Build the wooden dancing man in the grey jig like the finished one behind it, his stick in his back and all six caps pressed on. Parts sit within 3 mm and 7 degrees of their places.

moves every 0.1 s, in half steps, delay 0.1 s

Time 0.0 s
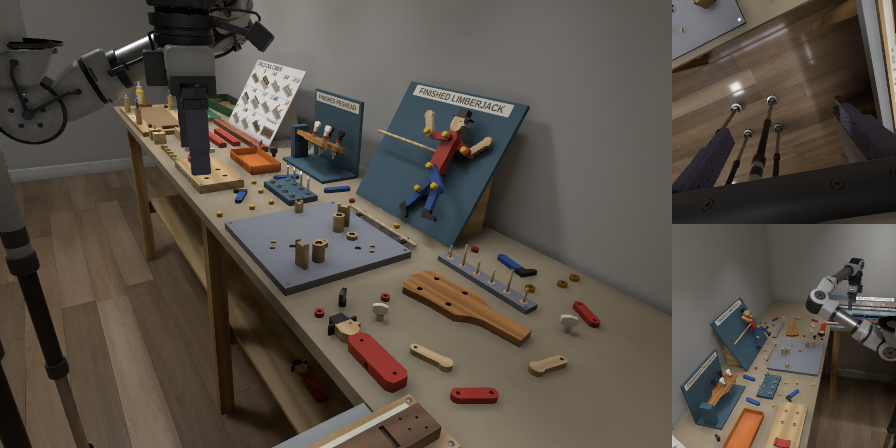C525 R457548383499600500539501408110e447509469

hold
B501499500
B502495500
B505490501
B508484502
B511479502
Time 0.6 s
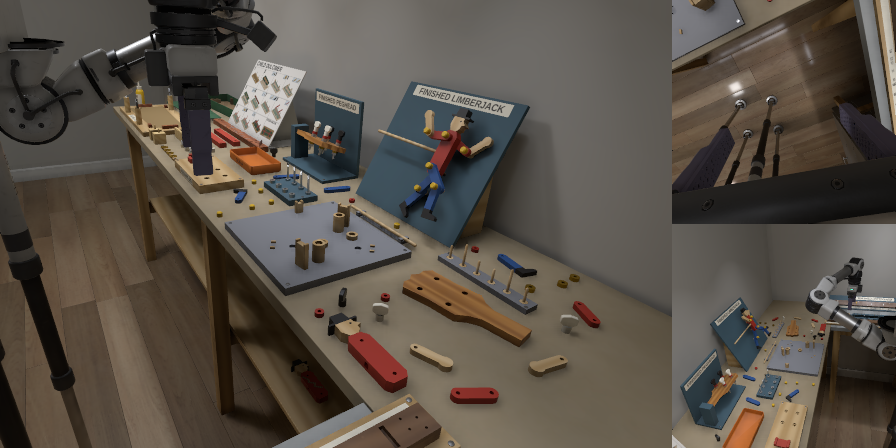C525 R458547382500600500540501408110e448509468

B513474502
B515470502
B516466503
B518463503
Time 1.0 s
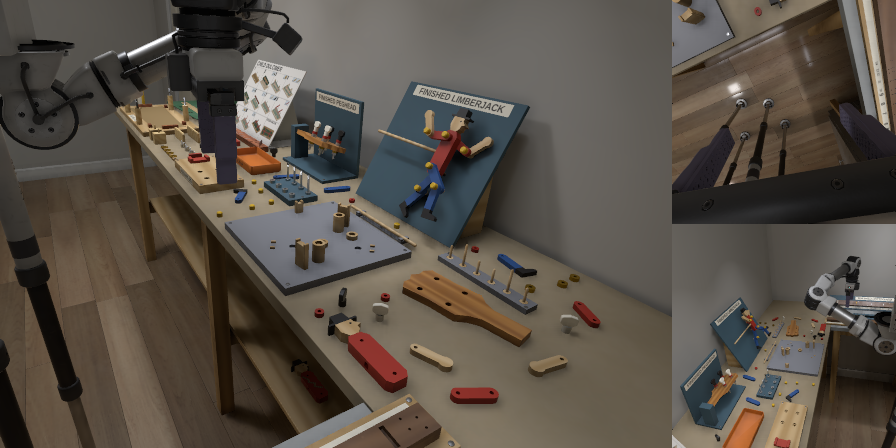C525 R468548374499600500540501408110e459509460

B520460503
B522457503
B522455504
B523454504
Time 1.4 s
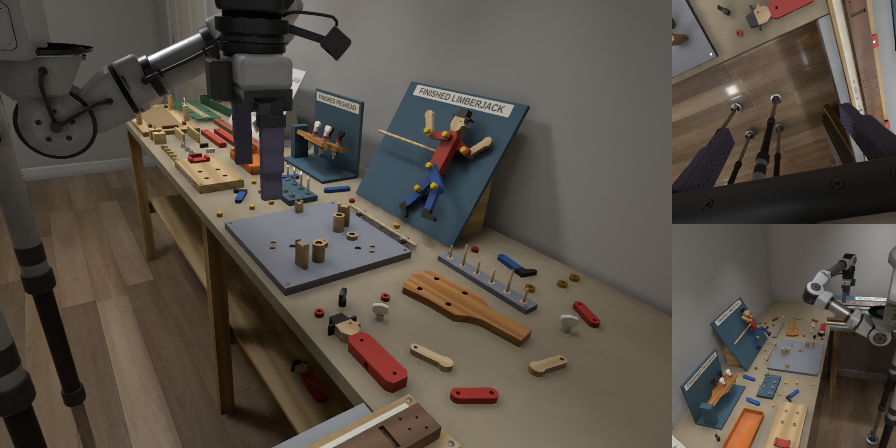C525 R480548365499600500541501409110e470509452

B523454504
B523454504
B523454504
B522456504
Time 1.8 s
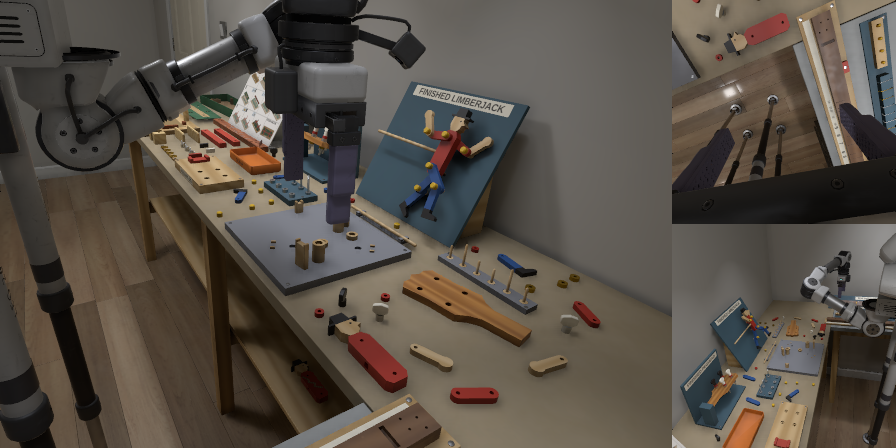C525 R497548354499600500542501409110e485509440

B521458503
B520460503
B519462503
B517466503
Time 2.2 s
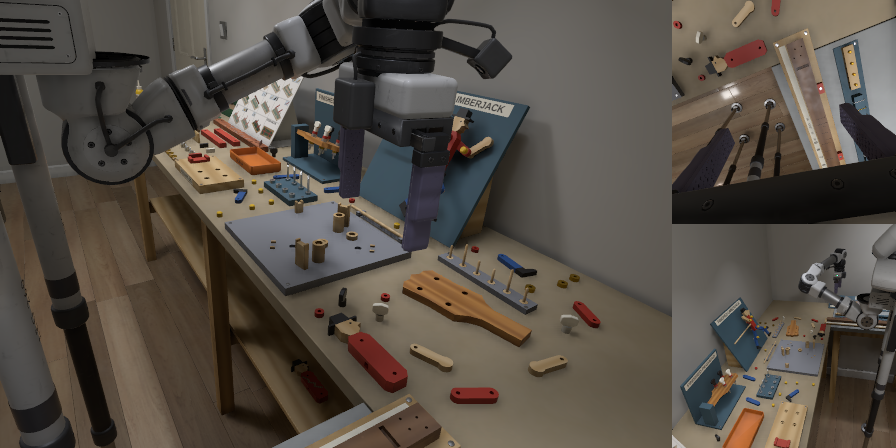C525 R512548343499600500543501410110e500509429

B515471503
B513475502
B510480502
B507484501
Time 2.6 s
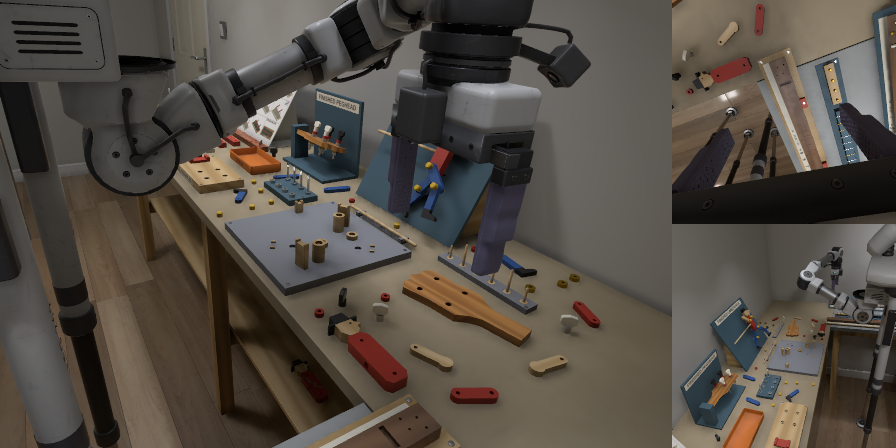C525 R524548336499600500544501410110e510509422

B505490501
B503495500
hold
hold
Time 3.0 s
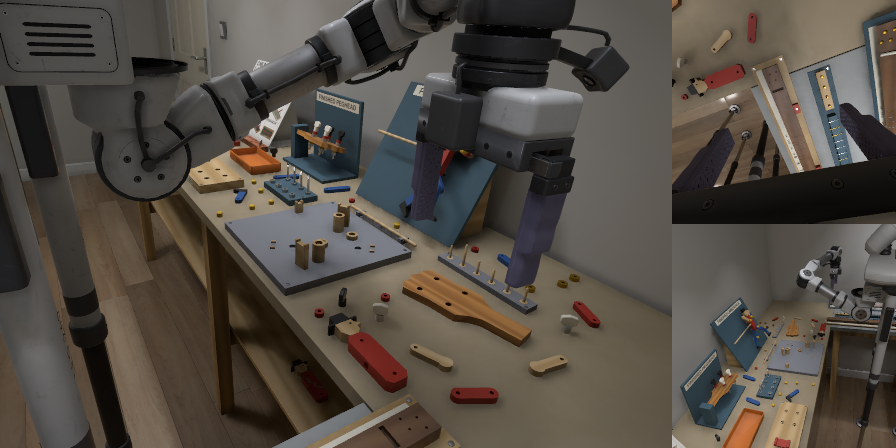C525 R528548333499600501544501410110e514509419

hold
hold
hold
R505502515500500500460
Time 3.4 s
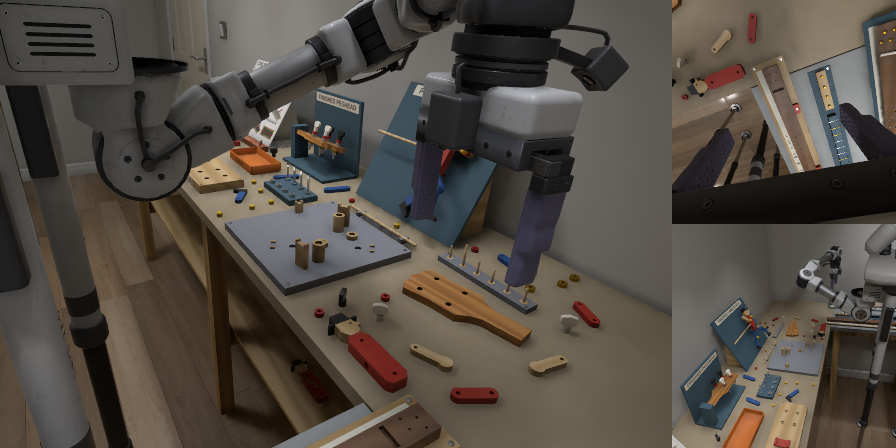C525 R528548333499600500544501410110e514509419

R510502533500498500460
R520506565500498500460
R529508592500498500460
R538510616500496500460
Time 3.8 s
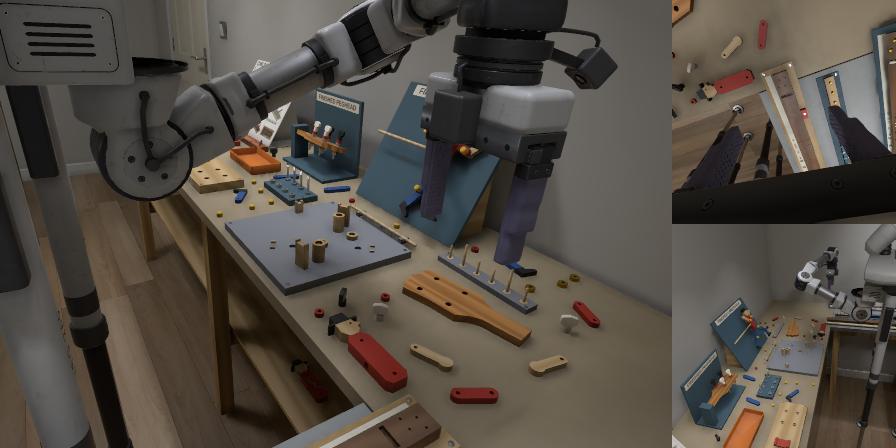C525 R530548341500600500544501410082e512511424

R540510626500496500460
R541512630500496500460e441522588
R541512630500496500460e429502579
R542510632502496499462e430502570
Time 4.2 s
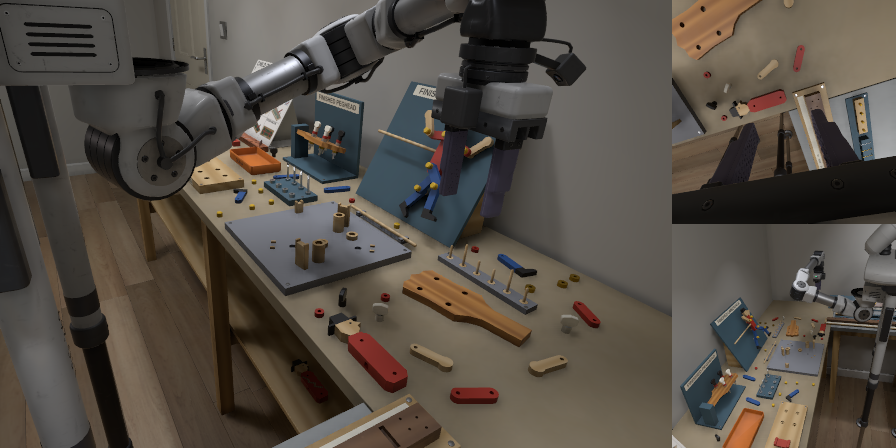C525 R538551366499600499547500412049e503517442

R542510632502496499500e437512561
R543512629502496499500e434498552
R543512629502496499500e437496544
R542510632502496499500e447504536
